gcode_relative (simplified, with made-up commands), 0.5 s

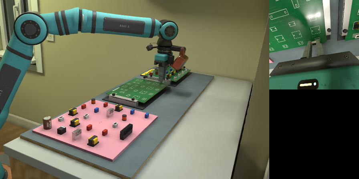R 751 434 74, 0 0 -100, 15 99 0, 16. Camera 975 -674 409, -29 90 -33, 95 32 5

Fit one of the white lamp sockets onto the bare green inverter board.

G91 G1 X0.7 Y3.2 Z-1.5 A0.0 B0.0 C0.0 S0.0
